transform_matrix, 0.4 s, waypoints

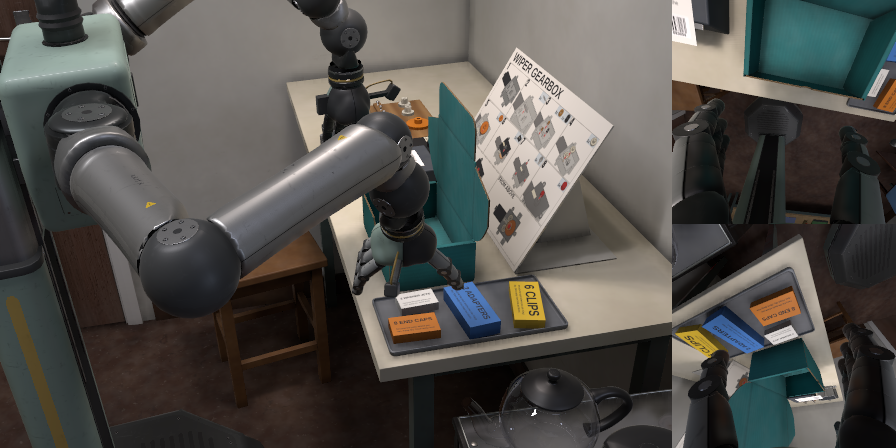R 482 -340 914, 19 39 -90, -89 46 2, 126, tips 0 -75 145, 23 74 147, 0 74 147, -23 74 147. L 482 -66 985, 0 0 -100, 0 -100 0, 126, tips 0 76 145, 23 -74 147, 0 -74 147, -23 -74 147. Base. Camera 151 -1225 1579, 21 83 -51, 96 -28 -6
right matrix: -0.423 -0.887 0.185 0.482 -0.797 0.461 0.391 -0.340 -0.432 0.018 -0.902 0.914; gripper: 0.126; thumb: 0.000 -0.075 0.145; index: 0.023 0.074 0.147; middle: 0.000 0.074 0.147; ring: -0.023 0.074 0.147
left matrix: 1.000 0.000 -0.003 0.482 0.000 -1.000 0.002 -0.066 -0.003 -0.002 -1.000 0.985; gripper: 0.126; thumb: 0.000 0.076 0.145; index: 0.023 -0.074 0.147; middle: 0.000 -0.074 0.147; ring: -0.023 -0.074 0.147
base: 0.000 0.000 0.000

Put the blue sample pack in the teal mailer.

right matrix: -0.070 -0.977 0.201 0.516 -0.959 0.121 0.256 -0.320 -0.275 -0.175 -0.945 0.936
left matrix: 1.000 0.000 -0.002 0.481 0.000 -1.000 0.003 -0.066 -0.002 -0.003 -1.000 0.985
